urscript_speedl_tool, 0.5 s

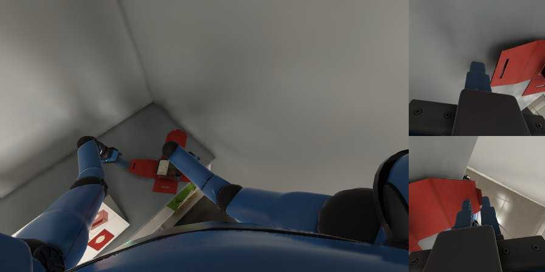R -25 837 324, 50 86 -5, 86 -51 -9, 16. L -428 875 368, 37 93 -4, 92 -38 -10, 0. Base. Camera 1753, 0 85 53, 100 0 0

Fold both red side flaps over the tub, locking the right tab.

speedl(in_tool([0.000, 0.082, 0.026, 1.07, 0.00, 0.01]), a=5) # right
rq_move(255) # right
speedl(in_tool([0.000, 0.000, 0.000, 0.00, 0.00, 0.00]), a=5) # left
rq_move(255) # left
set_base([0.000, 0.000, 0.000])
